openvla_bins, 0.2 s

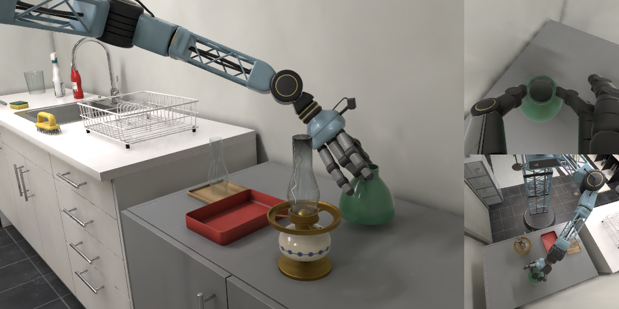R 327 32 1123, 68 73 -7, -40 30 -87, 50, tips 0 -39 176, 30 96 176, 0 35 178, -30 96 176. Camera 529, -6 -95 -29

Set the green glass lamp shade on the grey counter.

128 139 131 128 128 128 59 128 128 128 128 128 128 128 128 128 128 128 128
